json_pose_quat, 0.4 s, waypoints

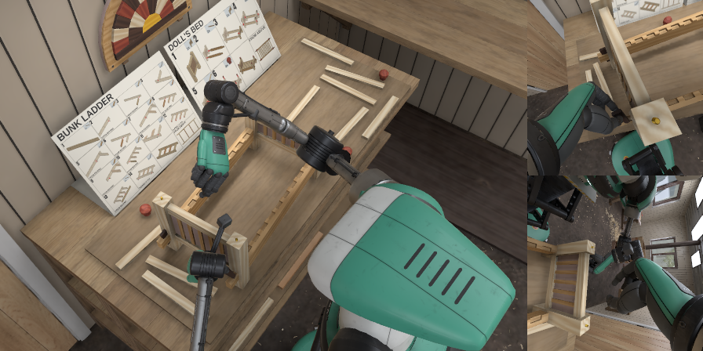R 484 -139 343, 40 41 -82, -68 73 3, 11, tips 15 29 124, 15 65 125, 6 43 74, -10 40 66, -22 39 59. L 407 -45 152, -38 -29 -88, -92 11 37, 0, tips 15 -37 124, 16 -54 126, 7 -45 63, -10 -43 56, -22 -41 51. Base. Camera 111 422 1320, 21 -54 -82, -93 -36 0
{"right": {"position": [0.484, -0.139, 0.343], "rotation": [0.277, -0.347, 0.887, 0.124], "gripper": 0.011, "thumb": [0.015, 0.029, 0.124], "index": [0.015, 0.065, 0.125], "middle": [0.006, 0.043, 0.074], "ring": [-0.010, 0.040, 0.066], "little": [-0.022, 0.039, 0.059]}, "left": {"position": [0.407, -0.045, 0.152], "rotation": [0.247, 0.668, -0.702, -0.026], "gripper": 0.000, "thumb": [0.015, -0.037, 0.124], "index": [0.016, -0.054, 0.126], "middle": [0.007, -0.045, 0.063], "ring": [-0.010, -0.043, 0.056], "little": [-0.022, -0.041, 0.051]}, "base": [0.000, 0.000, 0.000]}

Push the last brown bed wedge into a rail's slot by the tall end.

{"right": {"index": [0.015, 0.064, 0.125], "middle": [0.006, 0.044, 0.074], "little": [-0.021, 0.039, 0.058]}, "left": {"position": [0.410, -0.048, 0.149], "rotation": [0.237, 0.662, -0.711, -0.020], "thumb": [0.017, -0.050, 0.120], "index": [0.019, -0.040, 0.120], "middle": [0.007, -0.044, 0.063], "little": [-0.021, -0.041, 0.051]}}
